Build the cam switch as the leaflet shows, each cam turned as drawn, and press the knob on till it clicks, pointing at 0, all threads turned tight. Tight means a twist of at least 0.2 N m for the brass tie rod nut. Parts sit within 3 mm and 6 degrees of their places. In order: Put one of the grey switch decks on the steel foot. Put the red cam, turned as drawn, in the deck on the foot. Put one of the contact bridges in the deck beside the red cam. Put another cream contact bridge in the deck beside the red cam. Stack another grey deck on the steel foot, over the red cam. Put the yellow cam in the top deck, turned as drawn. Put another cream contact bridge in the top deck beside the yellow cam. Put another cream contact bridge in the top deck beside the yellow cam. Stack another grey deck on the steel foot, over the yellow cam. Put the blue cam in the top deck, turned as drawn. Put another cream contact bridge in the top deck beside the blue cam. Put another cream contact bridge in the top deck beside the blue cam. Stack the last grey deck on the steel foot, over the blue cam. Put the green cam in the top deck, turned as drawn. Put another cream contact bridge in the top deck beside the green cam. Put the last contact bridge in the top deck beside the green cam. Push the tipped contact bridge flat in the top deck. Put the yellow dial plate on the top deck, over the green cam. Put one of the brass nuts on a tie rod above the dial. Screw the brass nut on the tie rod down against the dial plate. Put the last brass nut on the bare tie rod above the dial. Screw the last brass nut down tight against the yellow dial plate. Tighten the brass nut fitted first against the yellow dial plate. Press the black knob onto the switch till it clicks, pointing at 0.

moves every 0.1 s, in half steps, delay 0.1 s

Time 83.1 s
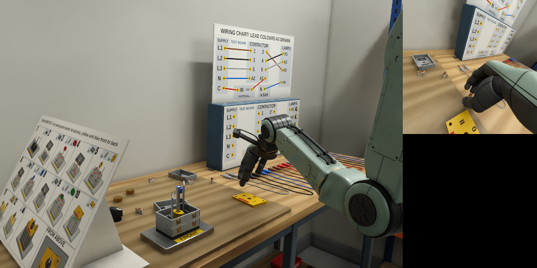C511 R540586505470594517520489597020t520537648i531576650m508576650r487549576e587559388

R493488487500496500500
R483476476500488500500
R472468459500480500500
R460464441500474500500
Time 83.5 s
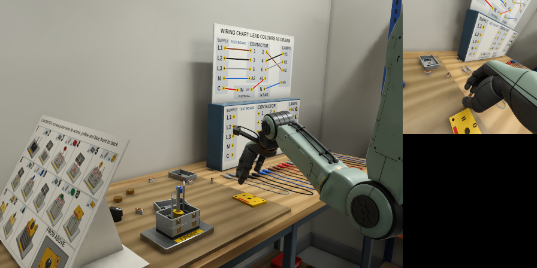C511 R537582500469594515512488599020t520537648i531576650m508576650r487549576e588559386

R453464429500468500500
R449462424500464500500
R450464423499464502500
R447466423497464501500
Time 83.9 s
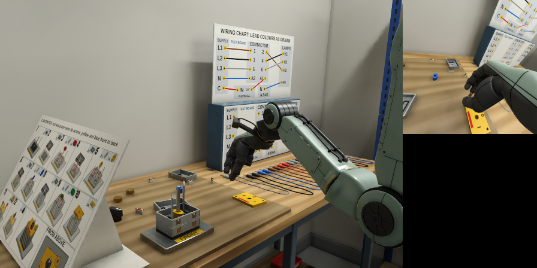C511 R526574483466594507487488598020t520537648i531576650m508576650r487549576e590560380

R447466423497464501500
R448466422499464502500
R446468421499462502500
R445466423497462501500
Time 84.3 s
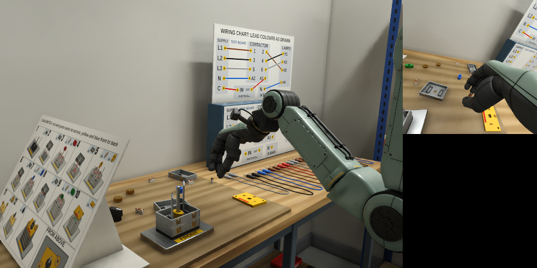C511 R516567468466594499465488593020t520537648i531576650m508576650r487549576e591560378

R446466425497464501500
R446468425497464501500
R445470423498464499500
R446470421500464500500
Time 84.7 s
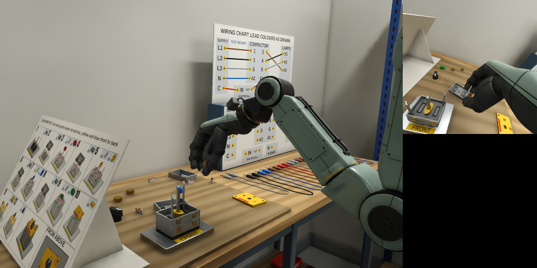C511 R505560451468594490441488580020t520537648i531576650m508576650r487549576e589560379

R445474423497464501500
R447480423497462501500
R449494429497466501500
R455506439499470502500
